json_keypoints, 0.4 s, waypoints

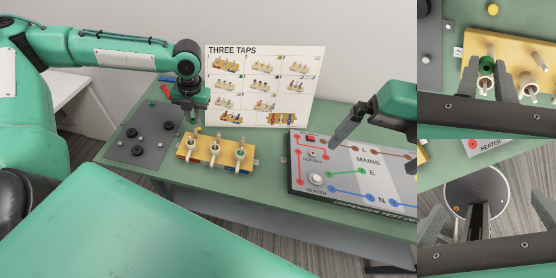R 395 -155 288, 0 0 -100, 0 -100 0, 110. L 477 259 117, 0 0 -100, 18 -98 0, 20. Base. Head 25 52. Camera 122 33 544, 55 26 -79, 43 -90 0
{"right": {"points": [395.2, -154.7, 407.6, 395.0, -89.8, 287.6, 395.0, -219.8, 287.7]}, "left": {"points": [477.1, 258.5, 237.4, 480.4, 239.1, 117.4, 473.1, 278.6, 117.5]}, "base": [0.0, 0.0, 0.000], "head": [0.441, 0.908]}

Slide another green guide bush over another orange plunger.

{"right": {"points": [395.3, -155.1, 407.7, 395.2, -90.1, 287.7, 395.2, -220.1, 287.8]}, "left": {"points": [443.9, 179.8, 244.8, 446.0, 164.5, 124.8, 440.4, 194.6, 124.8]}, "base": [-0.2, 0.0, 0.000]}
